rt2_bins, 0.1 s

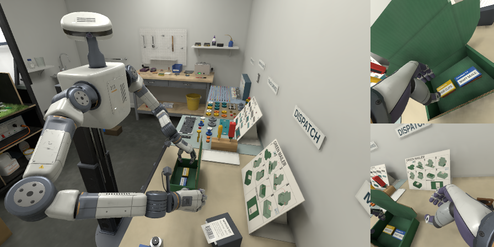R 542 -246 213, -1 79 -62, 100 1 0, 36, tips 15 21 124, 21 73 125, 4 72 125, -13 73 122, -27 75 109. L 459 56 112, -1 -1 -100, -100 0 1, 43, tips 15 -18 124, 22 -75 125, 4 -76 125, -12 -76 122, -27 -78 110. Base. Camera 592 -765 812, -15 87 -47, 98 17 1

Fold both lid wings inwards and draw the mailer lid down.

0 128 128 128 128 128 128 158 128 128 128 128 128 128 128 128 128 128 128 128 128 128 128 128 139 131 117 128 128 142 128 128 128 128 128 128 128 128 128 128 128 128 128 128 128 128 128 128
